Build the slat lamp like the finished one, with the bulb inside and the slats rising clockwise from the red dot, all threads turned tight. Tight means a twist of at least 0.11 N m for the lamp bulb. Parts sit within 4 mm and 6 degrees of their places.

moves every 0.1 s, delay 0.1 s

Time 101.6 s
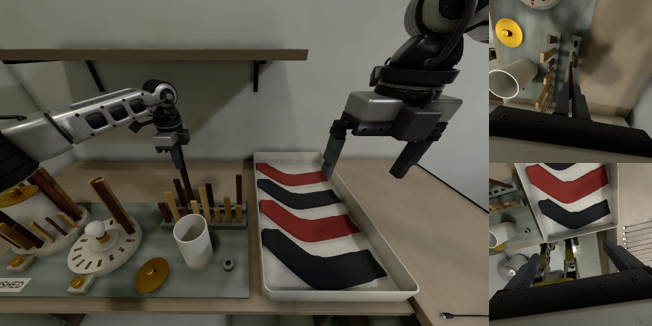C536 R551545306500600500600500499110e612502269 L449577354500600500505500600007e408531295

L484495489500517500500
L477496492500519500500
L470496495499520500500
L464497498499520500500
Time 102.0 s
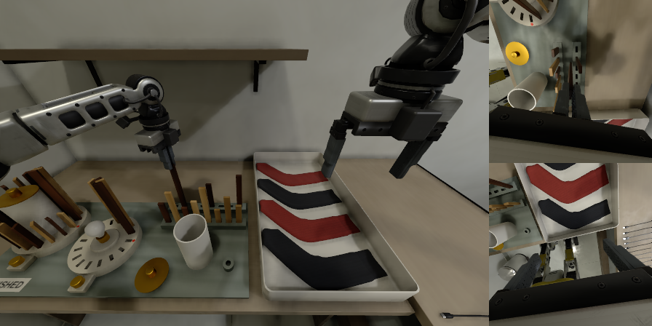C536 R551545306500600500600500499110e612502269 L442574349500600500529500596007e401531291

L460497500500519500500
L457497501500520500500
L455496502500520500500
L455497503500520500500
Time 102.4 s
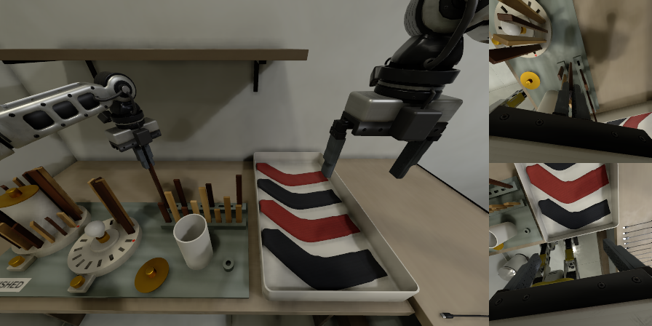C536 R551545306500600500600500499110e612502269 L426573348500600500555500583007e394530285

L454497503500520500500
L454497502500520501500
L454497500500520501500
L455498497500519500500
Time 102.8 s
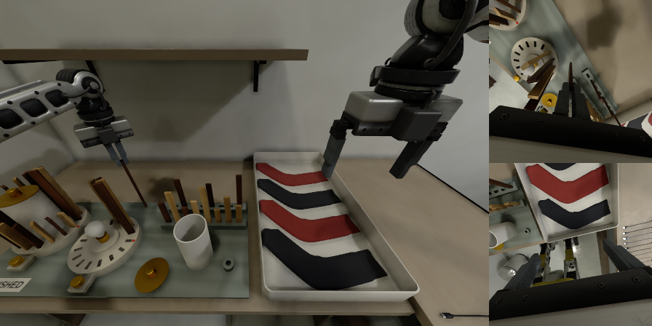C536 R551545306500600500600500499110e612502269 L406571349500600500577500564007e390530280

L453501492500517500500
L455504487501514500500
L468510479500509501500e483501476
L484513474500505501500
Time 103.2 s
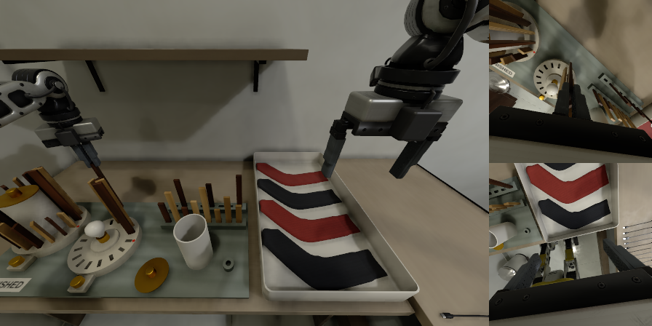C536 R551545306500600500600500499110e612502269 L386572346500600500590500543007e386530275

L496513477
L501510483
L502505491
hold
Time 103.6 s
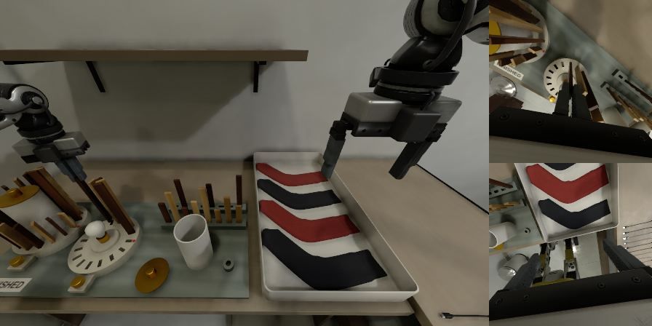C536 R551545306500600500600500499110e612502269 L383577337499600500592501539007e380532265

L501500500
hold
hold
L500501502
L499502504
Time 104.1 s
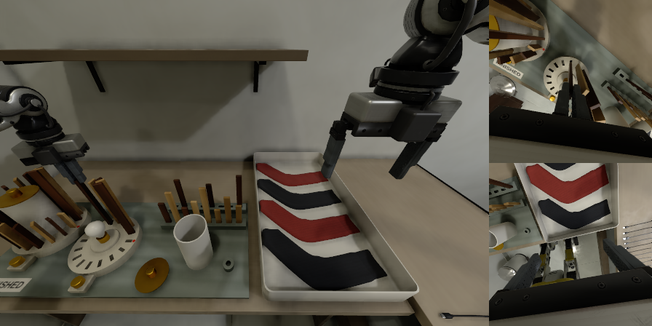C536 R551545306500600500600500499110e612502269 L383577336500600500592500539007e379532265

L499503503
L500504501
L500506500
L500508500
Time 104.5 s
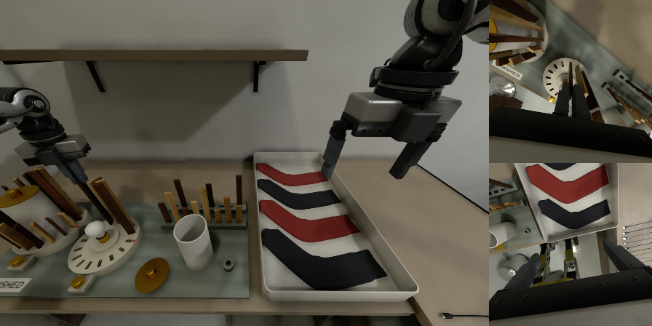C536 R551545306500600500600500499110e612502269 L383579337500600500592500539007e380532265

hold
L500502500
hold
hold
L500505500
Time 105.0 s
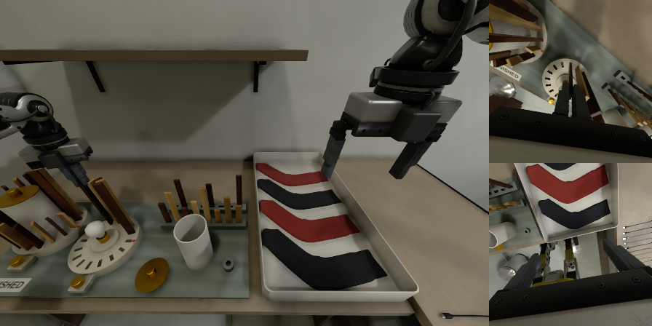C536 R551545306500600500600500499110e612502269 L383581337500600500592500539007e380533265

L500509500
L500508500
L500503500500500500510
L500501500500500500506
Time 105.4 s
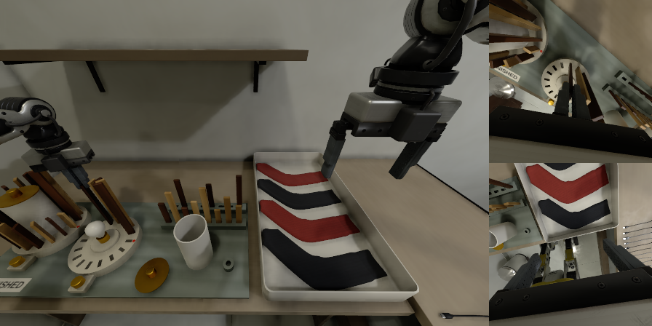C536 R551545306500600500600500499110e612502269 L383583337500600500592500539007e380534265

hold
hold
L500498500
L500488500
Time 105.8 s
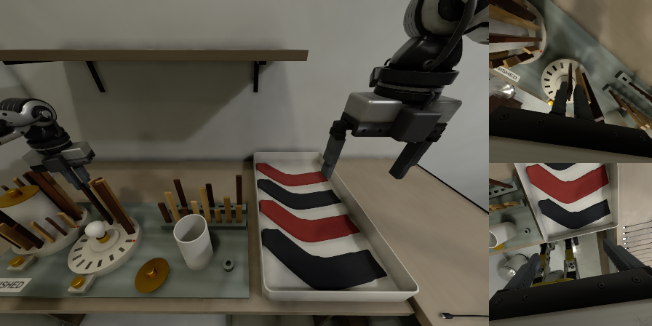C536 R551545306500600500600500499110e612502269 L383584337500600500592500539013e380534265

L502477500
L509473500500497499500
L518476501500493499500
L527482502500491500500
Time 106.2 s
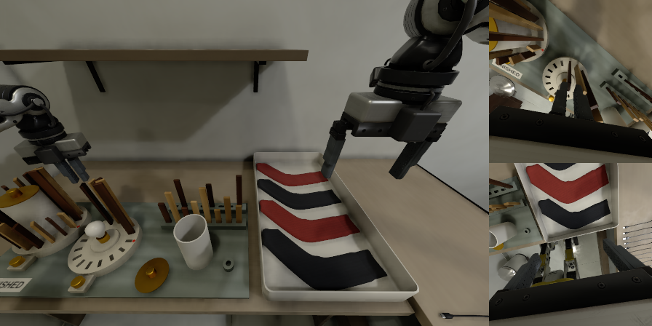C536 R551545306500600500600500499110e612502269 L384576337500600500591500540013e380532266

L533486502500489500509
L535490502500486500500
L536493502500483500500
L538497501500482500500
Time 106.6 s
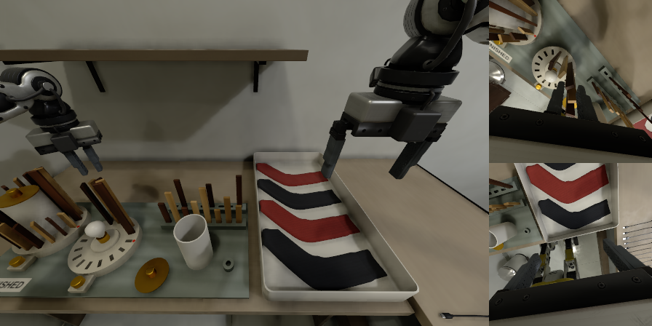C536 R551545306500600500600500499110e612502269 L397569338500600500584500555022e382530269

L539499501500482500500
L539501500500481500500e509497513
L539503500500481499500e510497514
L539504500500481499500e510499513
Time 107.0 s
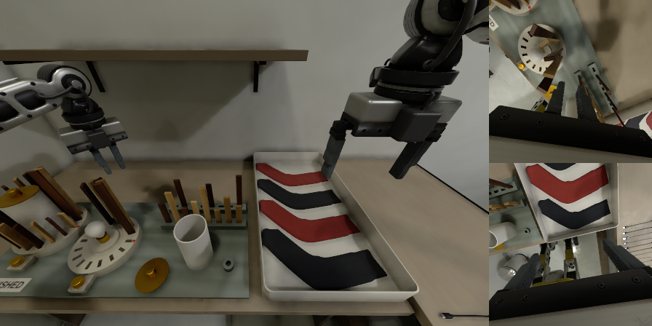C536 R551545306500600500600500499110e612502269 L413569338500600500566500575022e385530274

L540505500500481499500
L540506500500481500500
L540507500500482500500
L539508499500482500500
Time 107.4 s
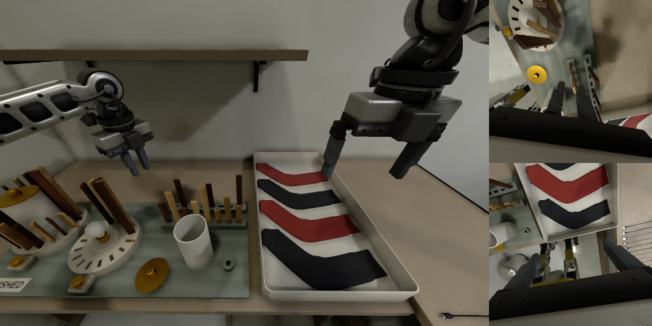C536 R551545306500600500600500499110e612502269 L430571339500600500543500590022e390529280

L540508499500481500500
L542508500500482499500
L544510500500484499500
L545512499500486500500
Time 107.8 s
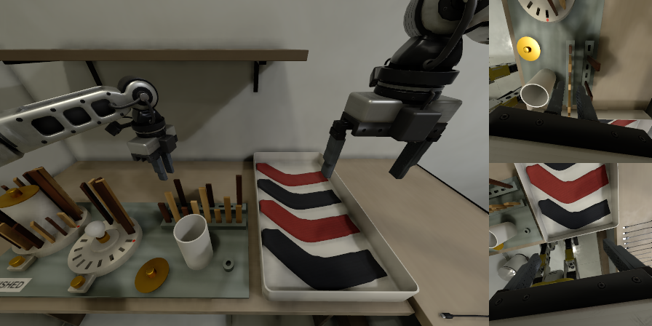C536 R551545306500600500600500499110e612502269 L448574338500600500517500598022e398530288

L543514499500488500500
L532514500500492500500
L519513500
L508508500
